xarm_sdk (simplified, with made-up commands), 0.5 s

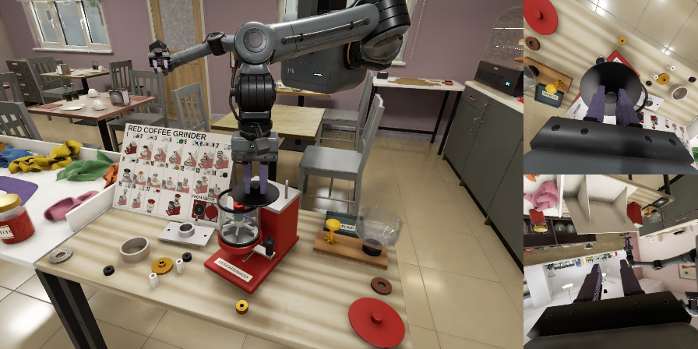R 392 -583 1171, 38 86 -34, -91 41 1, 34. L 614 296 1028, 0 0 -100, 71 -71 0, 23. Base. Camera 975 696 1344, -61 -64 -47, -73 69 1
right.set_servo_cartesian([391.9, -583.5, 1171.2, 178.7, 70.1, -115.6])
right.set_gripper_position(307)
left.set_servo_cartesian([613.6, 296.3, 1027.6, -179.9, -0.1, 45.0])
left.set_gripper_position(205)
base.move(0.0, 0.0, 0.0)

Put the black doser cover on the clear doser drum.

right.set_servo_cartesian([391.7, -583.6, 1171.4, 178.7, 70.1, -115.5])
left.set_servo_cartesian([618.6, 241.9, 1009.9, -179.9, -0.1, 45.0])
left.set_gripper_position(151)
base.move(0.1, 0.0, 0.0)
